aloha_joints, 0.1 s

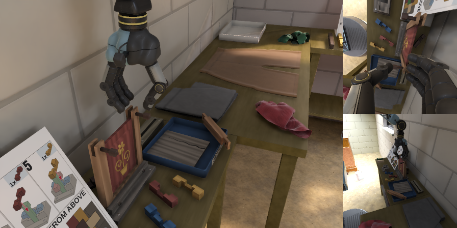R joints -29 24 -34 107 17 52 -13, 682 15 269, 5 0 -100, 100 1 5, 35, tips 0 -30 176, 30 28 178, 0 28 178, -30 28 178. Torso joints 497. Camera 437 590 603, 23 -82 -52, -97 -25 -1
[-0.507, 0.415, -0.601, 1.861, 0.292, 0.904, -0.235, 0.23, 0.000, -0.030, 0.176, 0.030, 0.028, 0.178, 0.000, 0.028, 0.178, -0.030, 0.028, 0.178, 0.497]

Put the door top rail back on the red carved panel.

[-0.462, 0.369, -0.617, 1.931, 0.273, 0.881, -0.404, 0.23, 0.000, -0.031, 0.176, 0.030, 0.028, 0.178, 0.000, 0.028, 0.178, -0.030, 0.028, 0.178, 0.497]
